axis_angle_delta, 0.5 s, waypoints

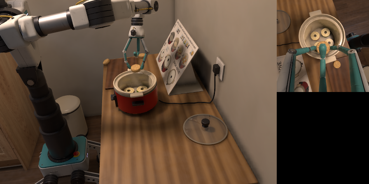R 537 -54 181, -14 -34 -93, -67 72 -17, 62, tips 0 -33 201, 29 19 201, 38 -22 122. Camera 456 -1147 807, 6 81 -58, 99 -13 -9

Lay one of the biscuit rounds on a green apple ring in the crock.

position: -2.5 -6.6 -3.3; rotation: -0.16 0.11 -0.98 23.8; gripper: 4.7; thumb: 0.0 0.5 -0.1; index: -0.5 -0.6 -0.1; middle: 0.0 0.1 0.0
